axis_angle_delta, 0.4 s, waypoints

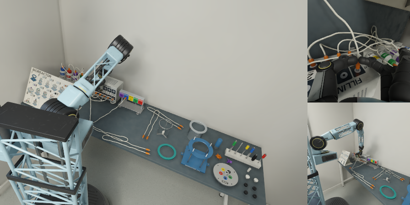R 804 125 921, 16 42 -89, 22 87 44, 0, tips 0 -14 158, 30 115 164, 0 9 160, -30 117 164. Base. Camera -588 -432 2015, 78 1 -62, 15 -97 17

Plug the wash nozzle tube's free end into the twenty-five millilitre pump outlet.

position: 0.4 -0.3 0.4; rotation: -0.16 -0.99 -0.03 2.3; gripper: 0.0; thumb: 0.0 0.5 -0.2; index: 0.0 -0.4 0.3; middle: 0.0 -0.6 -0.3; ring: 0.0 -0.6 0.4
base: 0.0 0.0 0.0
